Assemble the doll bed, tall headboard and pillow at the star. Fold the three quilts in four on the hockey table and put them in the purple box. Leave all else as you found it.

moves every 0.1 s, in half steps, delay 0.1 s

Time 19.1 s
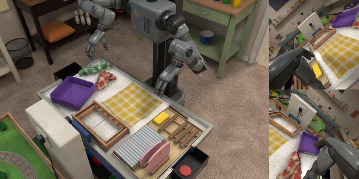C544 R440712556499600500424499435096t517487622i529606624m506607625r482607621e412674648 L534726491500600501576499565096t517513622i529394623m506393625r482393621e592741554

hold
B500500502
B500500507
B501500514
B501500522
L502500499 B501500530
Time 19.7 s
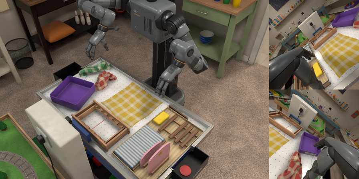C544 R442712554499600500426499433096t517487622i529606624m506607625r482607621e412674644 L538726491500600501574499567096t517513622i529394623m506393625r482393621e595741556

R502500499 B501500536
L503500501 B502500542
R502500499 B502500547
B503500553
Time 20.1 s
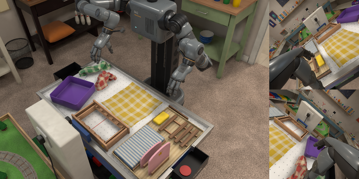C544 R451712545499600500432499427096t517487622i529606624m506607625r482607621e412674633 L552726492500600501568499574096t517513622i529394623m506393625r482393621e602741561

L502500499 B503500559
B503500564
L503500501 B503500569
R503498501 B503500572
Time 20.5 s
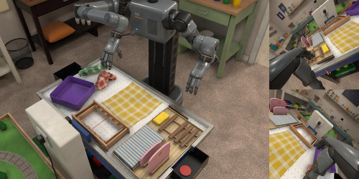C544 R468712532499600500446499416096t517487622i529606624m506607625r482607621e414674612 L577726496500600501554499584096t517513622i529394623m506393625r482393621e614741573

B503500577
B503500579
R500500500 B504500583
B504500584
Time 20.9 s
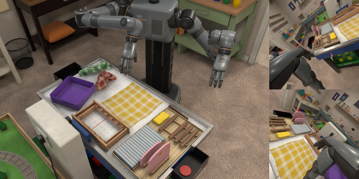C544 R497712518500600499469499405096t517487622i529606624m506607625r482607621e427674578 L611726511499600501531499595096t517513622i529394623m506393625r482393621e629741598

B504500586
B503500587
B504500587
B504500586
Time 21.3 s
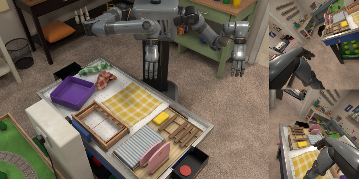C544 R525712512500600499490499400096t517487622i529606623m506607625r482607621e440674558 L638726531499600501510499600096t517513622i529394623m506393625r482393621e635741616

B504500585
R500500500 B503500584
B504500581
B504500579
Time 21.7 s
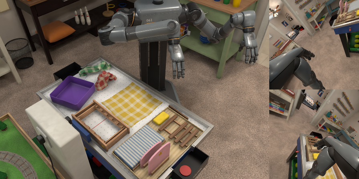C544 R557712513500600499516499401096t517487622i529606623m506607625r482607621e463674536 L661726559499600500484499599096t517513622i529394623m506393625r482393621e637741641

B503500576
B503500571
B503500566
B503500562
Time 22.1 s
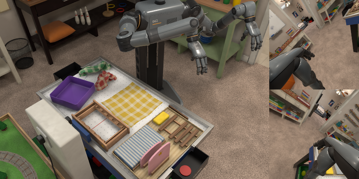C544 R584712520500600499537499407096t517487622i529606624m506607625r482607621e488674522 L676726589499600500463499593096t517513622i529394623m506393625r482393621e634741664

R497500499 B503500558
B503500551
L499500498 B502500544
R499500498 B502500538
